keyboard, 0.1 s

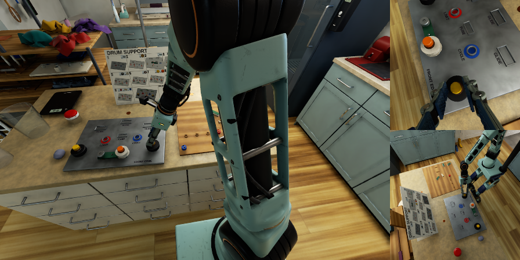R -186 519 418, -47 88 0, 0 0 100, 33. Base. Camera 611, 0 75 67, 100 0 0

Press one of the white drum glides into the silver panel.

> d11 r11 w3
